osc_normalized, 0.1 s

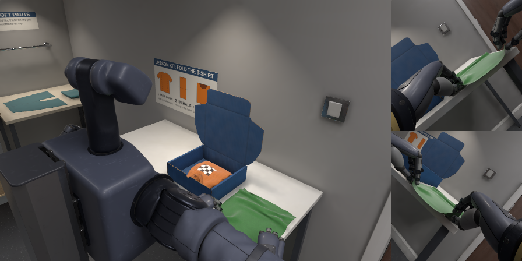R 391 -285 844, 63 30 -72, 65 31 69, 5, tips 16 40 123, 21 58 124, 4 61 125, -12 57 122, -27 59 109. L 402 -101 839, 64 -27 -72, -66 28 -70, 0, tips 14 -44 124, 23 -51 126, 2 -47 125, -13 -47 122, -28 -49 110. Base. Camera -213 -516 1549, 67 59 -44, 67 -75 1

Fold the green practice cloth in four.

[0.002, -0.002, 0.009, 0.000, 0.000, 0.000, 0.62, -0.002, -0.010, 0.001, 0.000, 0.000, 0.000, 0.000, 0.000, 0.000, 0.000, 0.006, 0.000, 0.000, 0.009, 0.000, 0.000, 0.000, 0.000, 0.000, 0.000, 0.000, 1.00, 0.000, 0.000, 0.000, 0.000, 0.000, 0.000, 0.000, 0.000, 0.000, 0.000, 0.000, 0.000, 0.000, 0.000, 0.000, 0.000, 0.000, 0.000]
